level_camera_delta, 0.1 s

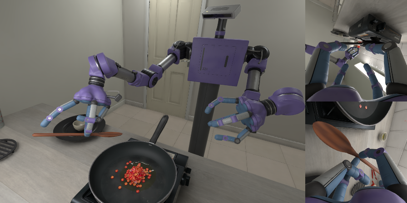R -232 367 509, -11 84 -53, -90 -31 -32, 84, tips 0 35 122, 25 0 174, 0 139 161, 3 -1 169. L 254 324 537, -92 40 1, 33 77 -55, 84, tips 0 52 179, 52 0 179, 0 -51 179, -51 0 178. Camera 1449, 2 41 91, 100 -5 0

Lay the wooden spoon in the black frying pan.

R531465471497520504501t500500500i492500495m500500500r512500490 L500500500500500500499t500500500i500500500m500500500r500500500
